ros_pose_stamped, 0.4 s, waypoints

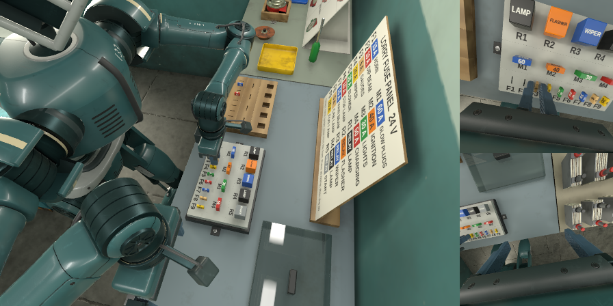R 342 -317 251, 1 0 -100, 0 -100 0, 110. L 328 30 52, 0 0 -100, -2 -100 0, 14. Base. Camera 473 -401 726, -13 55 -82, 98 21 -2
right_pose: {position: {x: 0.3424, y: -0.3175, z: 0.2512}, orientation: {x: -1.000, y: -0.001, z: -0.003, w: 0.000}}
right_gripper: {position: 0.1100}
left_pose: {position: {x: 0.3277, y: 0.0299, z: 0.0520}, orientation: {x: 1.000, y: -0.008, z: 0.002, w: 0.000}}
left_gripper: {position: 0.0138}
base: {forward: 0.0000, left: 0.0000, turn_left: 0.000}

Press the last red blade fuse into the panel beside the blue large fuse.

right_pose: {position: {x: 0.3423, y: -0.3174, z: 0.2505}, orientation: {x: -1.000, y: -0.001, z: -0.002, w: 0.000}}
left_pose: {position: {x: 0.3291, y: 0.0795, z: 0.0788}, orientation: {x: 1.000, y: -0.009, z: 0.003, w: 0.001}}
base: {forward: 0.0002, left: 0.0000, turn_left: 0.000}
